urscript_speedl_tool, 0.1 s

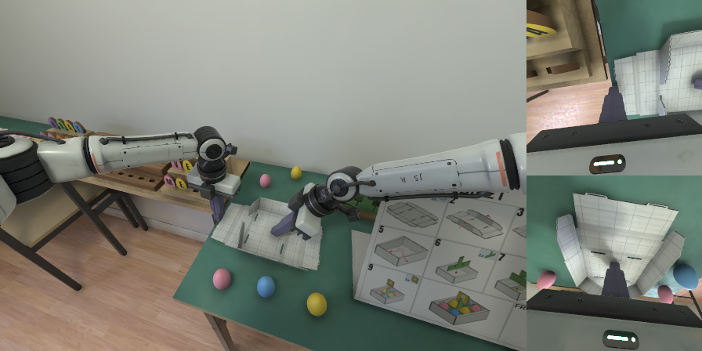R 38 487 335, -48 86 17, -31 1 -95, 0. L -135 489 390, -6 100 2, 95 7 -31, 0. Base. Camera 506, 0 64 77, 100 0 0

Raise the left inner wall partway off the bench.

speedl(in_tool([0.000, 0.000, 0.000, 0.00, 0.00, 0.00]), a=5) # right
rq_move(255) # right
speedl(in_tool([-0.007, 0.011, -0.040, 0.00, 0.00, 0.00]), a=5) # left
rq_move(255) # left
set_base([0.000, 0.000, 0.00])
